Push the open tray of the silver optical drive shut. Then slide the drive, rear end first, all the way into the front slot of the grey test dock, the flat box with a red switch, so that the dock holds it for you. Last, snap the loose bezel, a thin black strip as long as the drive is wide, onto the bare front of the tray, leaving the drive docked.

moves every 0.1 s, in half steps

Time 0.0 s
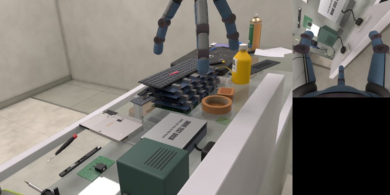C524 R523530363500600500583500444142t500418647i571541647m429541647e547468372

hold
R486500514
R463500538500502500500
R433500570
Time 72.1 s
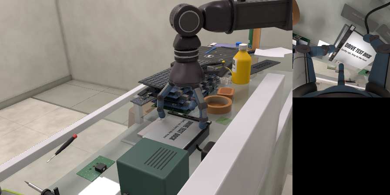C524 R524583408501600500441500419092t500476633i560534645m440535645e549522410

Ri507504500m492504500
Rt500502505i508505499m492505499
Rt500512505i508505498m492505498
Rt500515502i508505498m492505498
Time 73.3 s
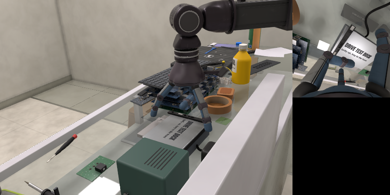C524 R524583408501600500441500419125t500527607i581546641m420546641e549522410

R505498507488500509500t500502499
R512496515477500517500
R517488523462500529500t500500501
R521476528452502537500
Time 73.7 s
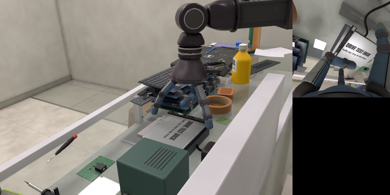C524 R525583409493599490442488420126t500529606i581546641m420546641e554522416

R522462530445502542500t500500499
R522446530442502543500t500499496
R520432529440502544500
R518420525442502543500
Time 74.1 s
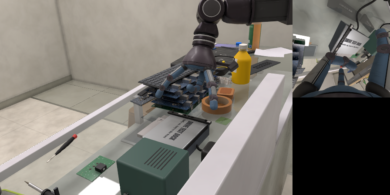C524 R528576413472587460448451430126t500528603i581546641m420546641e570522434

R515422522450502538500
R510432515460502530500
R505454509475500520500
hold
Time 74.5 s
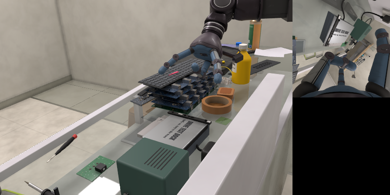C524 R530564415457569442458427445126t500528602i581546641m420546641e580522445

R501490502495500504500
hold
Rt500500501
Rt500500502
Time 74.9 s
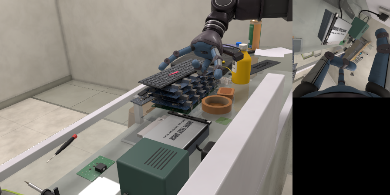C524 R530563415456567440460425447126t500528604i581546641m420546641e581522446

hold
R501502497
R501502497502500499500t500501501
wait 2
Rt500500501
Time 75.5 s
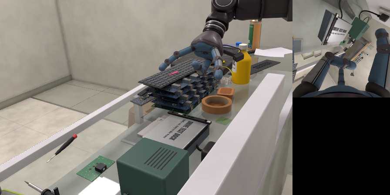C524 R530563415456567441460426446126t500529605i581546641m420546641e581522446

hold
Rt500499498
hold
R500506500e502508499
